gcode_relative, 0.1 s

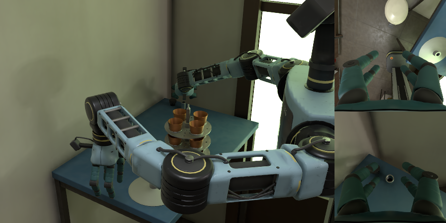R 492 -737 81, 13 -79 -61, -99 -17 0, 49, tips 19 -33 131, 19 33 131, -19 33 131, -19 -32 131. L 552 148 203, 0 0 -100, 0 -100 0, 49, tips 19 33 131, 19 -32 131, -19 -32 131, -19 32 131. Base. Camera 247 927 825, 17 -88 -45, -98 -19 0

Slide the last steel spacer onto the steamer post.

T1 G91 G1 X0.0 Y0.0 Z0.0 A0.0 B0.0 C0.0 S49.5
